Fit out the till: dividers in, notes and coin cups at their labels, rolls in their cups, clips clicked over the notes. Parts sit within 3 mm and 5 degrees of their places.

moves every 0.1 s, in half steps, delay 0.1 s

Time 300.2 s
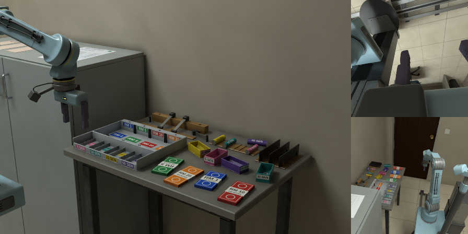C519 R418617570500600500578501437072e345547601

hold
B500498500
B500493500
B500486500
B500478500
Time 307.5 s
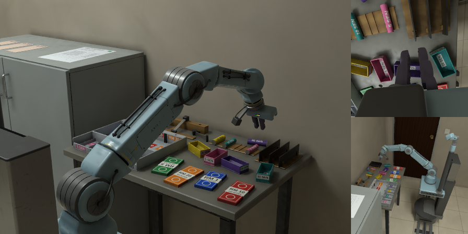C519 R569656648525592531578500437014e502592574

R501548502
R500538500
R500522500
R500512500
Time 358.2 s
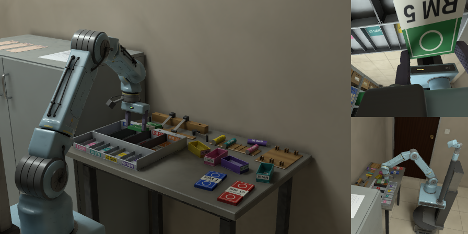C519 R448656671490599488582502443064e431571606

R447502586489508506500
R448500583491508505500
R454502573494508506500
R463508561494506506500
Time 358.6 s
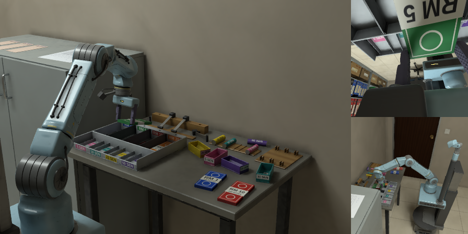C519 R436657688485597482579501438064e427585621

R474514544495504503500
R483520527
R492518514
R498514505
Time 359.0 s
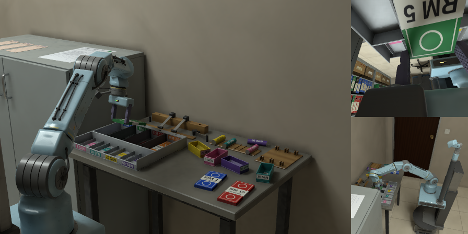C519 R432661695483596480578500437064e426594627

hold
hold
hold
R500508500
R497516499502500499500
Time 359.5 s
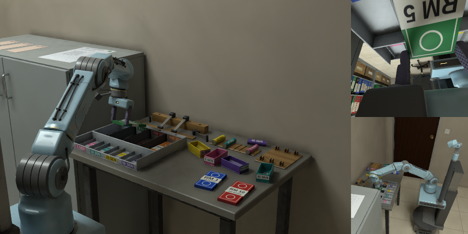C519 R432661695483596480578500437064e426594628

R497528499
R500536500502500499500
R503542501
R500538500
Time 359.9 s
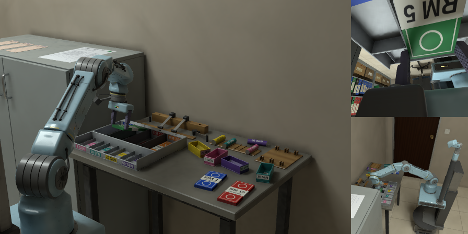C519 R432668695484597481578501437064e426596628

R499528498
R500518500
hold
hold
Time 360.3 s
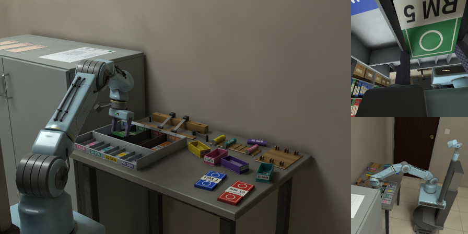C519 R432674695484597481578501437064e427598629

hold
R500500500500500500510
hold
hold
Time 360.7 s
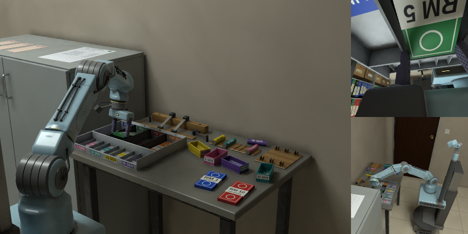C519 R432674695483597481578501437072e427598629

hold
R500498500
R498488501
R497476499
R508472489502500499500
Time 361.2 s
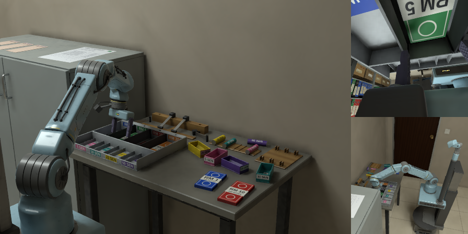C519 R432671695484597481578501437072e426596629

R521478475504500498500
R539484454507498496500
R551488435509496495500
R562490422511496494500
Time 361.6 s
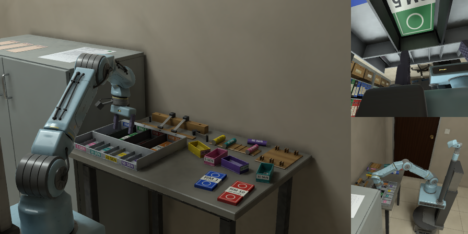C519 R438668688486598485578502438072e429585620

R566494421511496492500
R567496418511496492500
R565498419512496493500
R568500420511496492500e528456434
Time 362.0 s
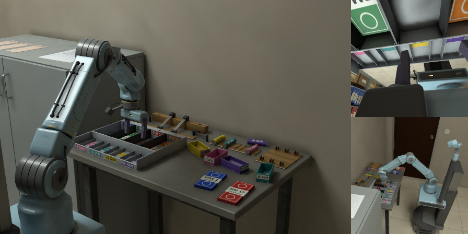C519 R454667668492600494580503441072e434573606

R566500421510496492500
R567500418510496492500
R565498419511496492500
R565498419511496492500
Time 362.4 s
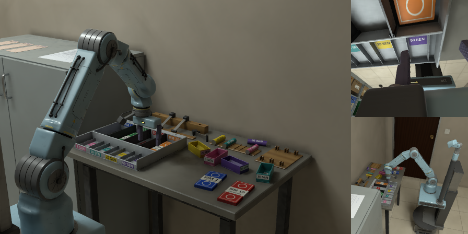C519 R466667653497600501582503443072e440565592

R565500419510496492500
R567500418511496492500
R566500421511496492500
R567500418510496492500
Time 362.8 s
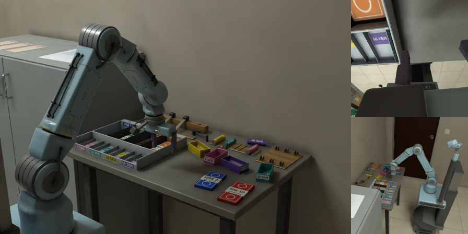C519 R480667635503599510584503446072e444560579

R567500418510496492500
R565502419511496492500
R566506421511496492500
R563510424511496492500
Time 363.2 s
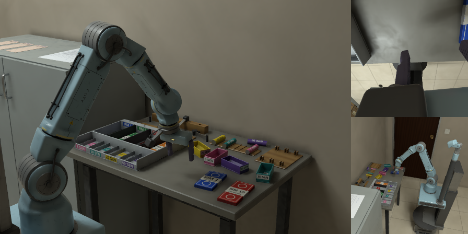C519 R495667617509598518586502449072e450559566

R558516427510498492500
R549522439508498493500
R537526455504498495500
R523526471504498498500
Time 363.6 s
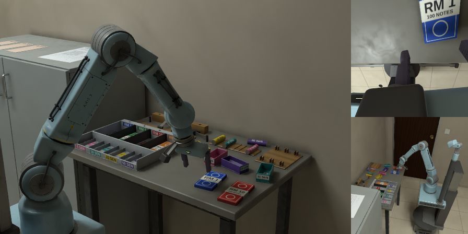C519 R507672602514596525587500451072e458561556

R512526484504500498500
R507518492
R501510497
R500504500
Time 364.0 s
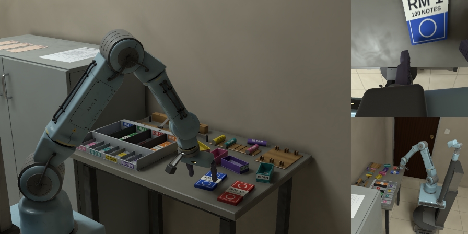C519 R509676599515595527587500451072e461563554

hold
hold
R503508505
R504516511
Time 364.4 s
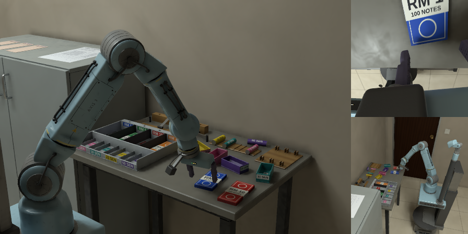C519 R509677600515595527587500451072e462564555

R505526513
R505530509
R505528504
R504522500
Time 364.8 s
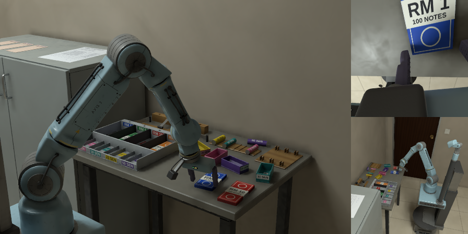C519 R511683602515595527587500451072e466567557

R504512498
R502506499
hold
hold
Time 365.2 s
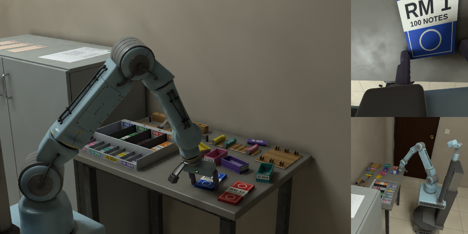C519 R511684602515595527587500451072e467569557

hold
R500500500500502500460
R500500500500502500460
R500500500500500500460
R500500500500498500490
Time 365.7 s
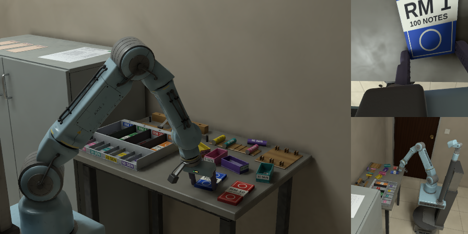C519 R511684602515595527587500451064e467568558

R500500500500500500490
R500500500500500500490
R500492500
R500478500
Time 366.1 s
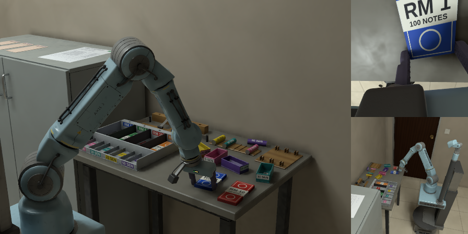C519 R511684602514595527587501451064e467568557

R496456502
R492432507
R485420518498502501500
R474424532496502502500
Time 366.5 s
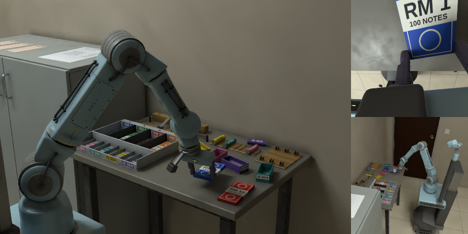C519 R509671603514595526587500450064e458561557

R461434549496502502500
R449446560496502502500
R440460569496502505500
R435474577496502505500
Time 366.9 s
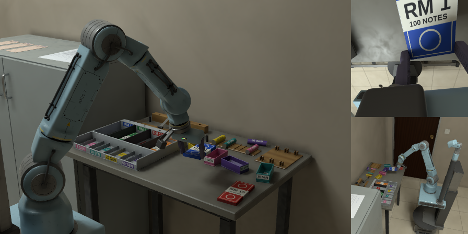C519 R497658618512597522586501448064e446556563

R430484580496502505500
R428494581495504503500
R431498581495504503500
R431500581496504505500
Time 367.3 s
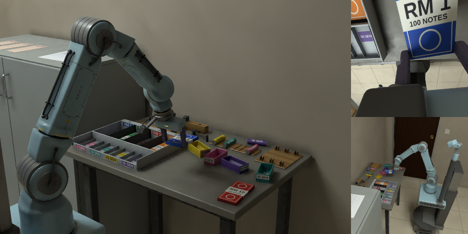C519 R483657633511598519584501446064e439556573

R430500580496502505500
R429500582495502503500
R431500581495504503500
R430500580496504505500
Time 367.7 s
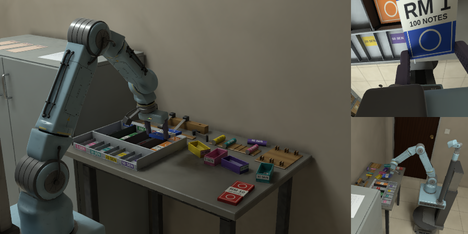C519 R466657653508599514583501444064e434559585

R431500581496504505500
R431500581495502503500
R429500582495502503500
R430500580496504505500
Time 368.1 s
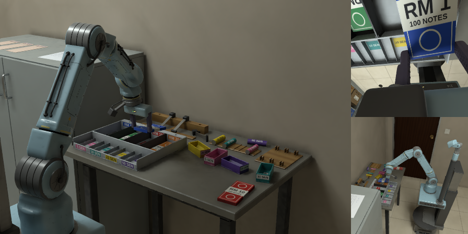C519 R453657669505599510582501442064e429564597

R430500580496504505500
R430500580495504503500
R430500580495504503500
R432502580495504503500
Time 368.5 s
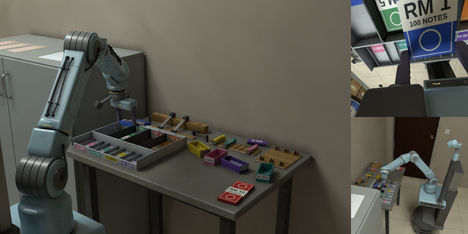C519 R436657688502600505579501439064e423572610

R432504580495502503500
R433506578496502505500
R438508570497504504500
R449510557496502502500
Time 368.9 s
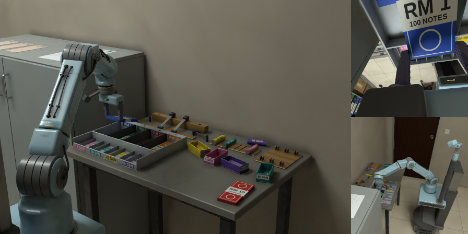C519 R422658705500600501578501437064e417586624

R461512542496502502500
R475514530
R487514518
R493510508
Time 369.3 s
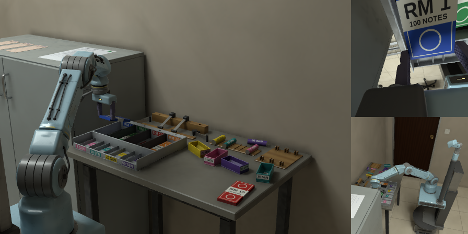C519 R417661710499600499577500437064e413595630

R499504503
R500502500
hold
hold
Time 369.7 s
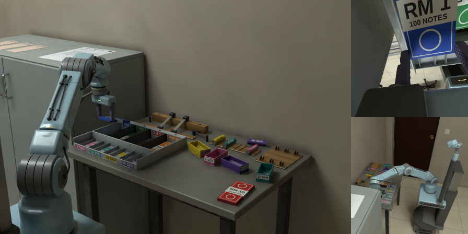C519 R417662710499600500577500437064e413595630

hold
R500506500
R499514503
R499528503498502501500
R500538500
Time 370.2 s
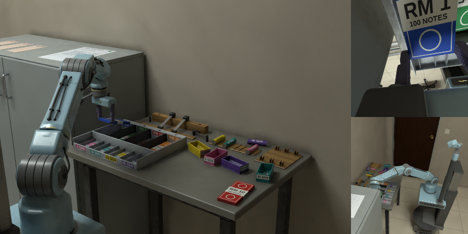C519 R417665711499600499577500436064e413597631

R500540500
R500536500
R500528500
R500518500
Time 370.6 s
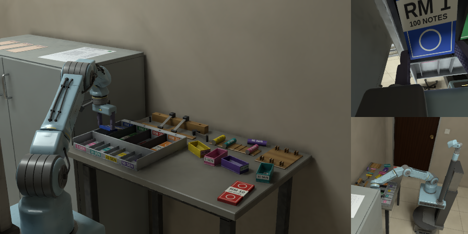C519 R417673711499600499577500436064e414600633

R500506500
hold
hold
R500500500500500500510
hold
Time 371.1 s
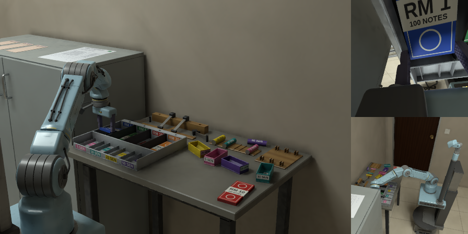C519 R417674711499600499577500436064e414600633

hold
hold
R500492500
R498480501
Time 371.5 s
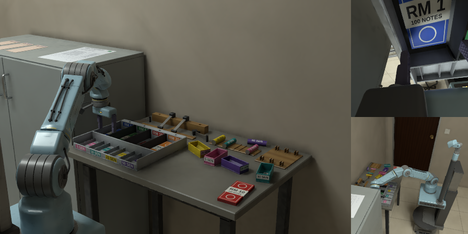C519 R417674711499600499577500436072e414600633

R503474494
R514476481502498499500
R532480462
R548484442504498498500e536436453
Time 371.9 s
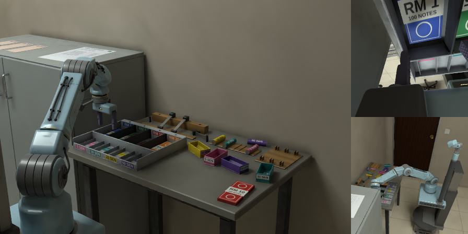C519 R419669708499600500577501437072e415593629

R561490428504498498500
R566492421504498498500
R567496418504498498500
R568498417504498498500
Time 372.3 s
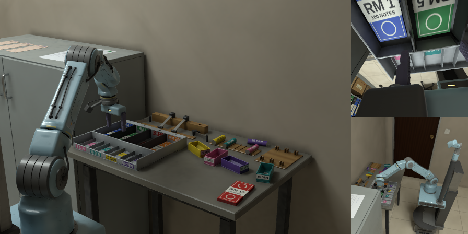C519 R432667692500600503578501438072e424579616

R568498417503498496500
R567500418503498496500
R567500418503498496500
R568500417503498496500
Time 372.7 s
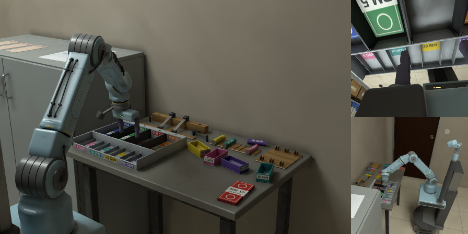C519 R448667672503600506579501439072e430569604

R568498417505498497500
R568500417504498498500
R568500417503498496500
R568500417503498496500
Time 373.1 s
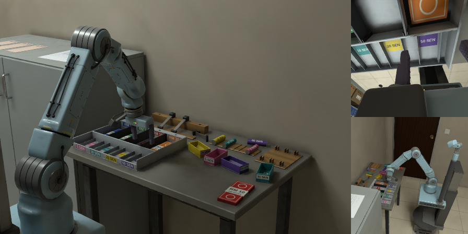C519 R461667656504600509580502440072e436563592

R568498420504498498500
R569500419504498498500
R568500417504498495500
R567500418504498495500
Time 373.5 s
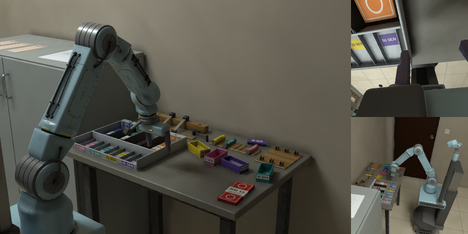C519 R476667638506599512581502442072e441560580

R567500418504498498500
R567500418504498498500
R568498417503498496500
R568500417503498496500
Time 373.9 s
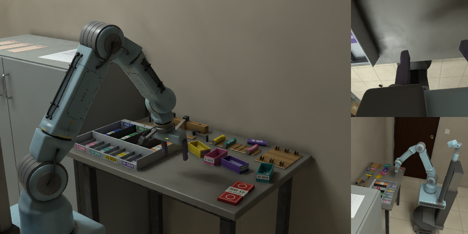C519 R493667617509598515582501443072e447558569

R568500420503498496500
R567500418503498496500
R567502418505498497500
R568504420505498497500
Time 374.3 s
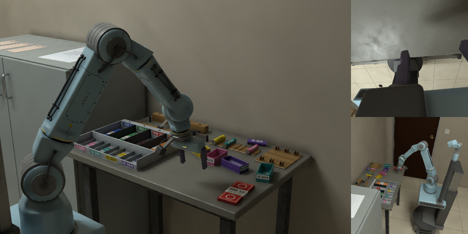C519 R505667602511598518583501445072e454559557

R567508418503498496500
R564514421503498496500
R557520430
R545524445504500498500
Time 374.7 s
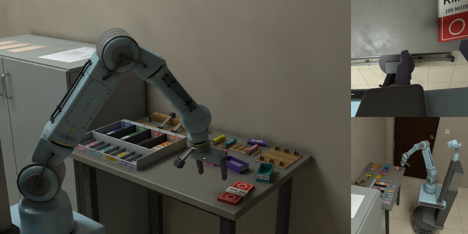C519 R521670582513597521584501446072e462563546

R532526462
R521526475
R510522490
R503514496
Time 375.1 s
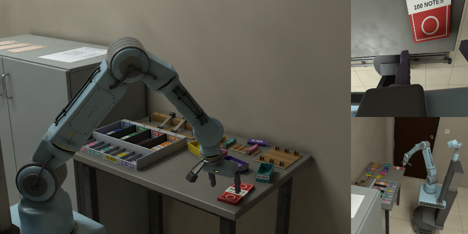C519 R526675577513597522584501446072e467567542

R501508497
hold
hold
hold
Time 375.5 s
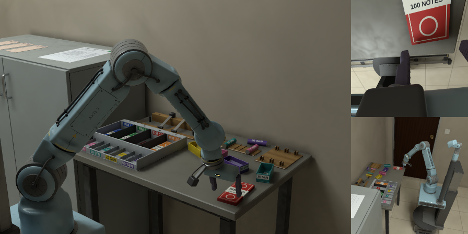C519 R526676576513597522584501446072e468568542

R503508505
R506516511
R507524512
R508530510
R506528503
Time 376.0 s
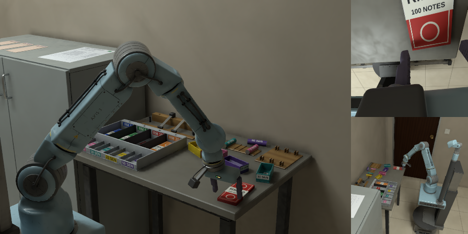C519 R527680578513597522584501446072e471571544

R504522500
R502512499
R502506499
hold
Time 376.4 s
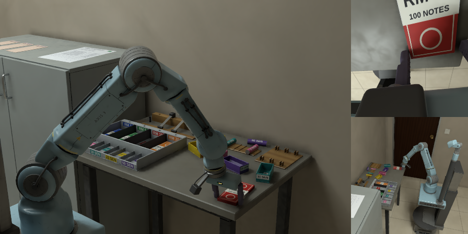C519 R528684579513597522584501446072e474573544

hold
hold
R500500500502500499460
R500500500502500499460
R500500500500500500460
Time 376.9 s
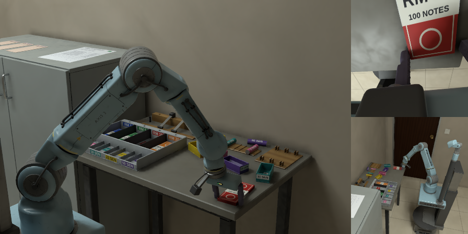C519 R528684578514596522584501446065e474573543

R500500500500500500490
R500500500500500500490
R500500500500500500490
R500494500
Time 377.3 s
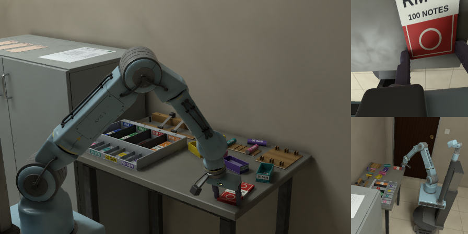C519 R528684578514597522584501446064e474573543

R500480500
R497458504
R495438507
R488426516498500501500
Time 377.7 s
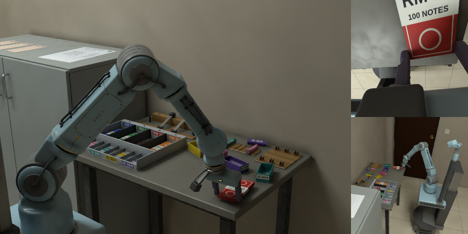C519 R528676579514597522584501446064e469568543

R479424528
R467432543498502501500
R457444555496502502500e454468528
R448458567495502503500
